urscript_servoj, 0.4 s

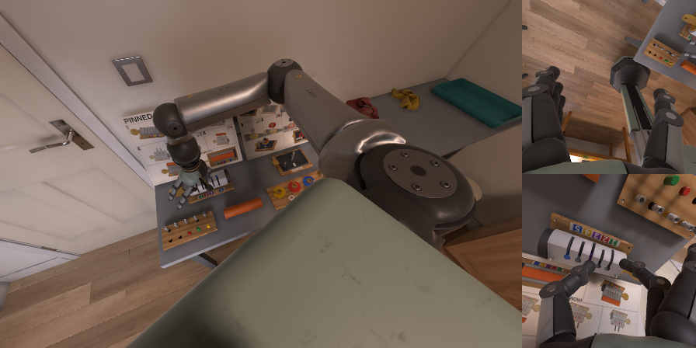R joints 85 29 -94 107 -81 -15 69, 512 -95 125, 17 3 -99, -14 99 0, 33, tips 0 -29 144, 23 101 130, 0 22 146, -23 102 129. L joints 160 43 -142 111 -80 44 -131, 454 322 430, 0 0 -100, 0 -100 0, 126, tips 0 76 145, 23 -74 147, 0 -74 147, -23 -74 147. Torso joints 775. Base. Head -41 56. Camera 109 -47 690, 42 -37 -83, -66 -75 0
servoj([1.4842, 0.5017, -1.6383, 1.8590, -1.4218, -0.2637, 1.2031]) # right
rq_move(187) # right
set_thumb([0.000, -0.029, 0.144]) # right
set_index([0.023, 0.101, 0.130]) # right
set_middle([0.000, 0.022, 0.146]) # right
set_ring([-0.023, 0.102, 0.129]) # right
servoj([2.7914, 0.7446, -2.4717, 1.9295, -1.3986, 0.7613, -2.2866]) # left
rq_move(0) # left
set_thumb([0.000, 0.076, 0.145]) # left
set_index([0.023, -0.074, 0.147]) # left
set_middle([0.000, -0.074, 0.147]) # left
set_ring([-0.023, -0.074, 0.147]) # left
set_torso([0.775])
set_base([0.000, 0.000, 0.0000])
set_head([-0.7222, 0.9718])

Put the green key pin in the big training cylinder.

servoj([1.6064, 0.3287, -1.8238, 1.8887, -1.3185, -0.1155, 1.4181]) # right
rq_move(181) # right
set_thumb([0.000, -0.028, 0.145]) # right
set_index([0.023, 0.102, 0.128]) # right
set_middle([0.000, 0.026, 0.146]) # right
set_ring([-0.023, 0.103, 0.129]) # right
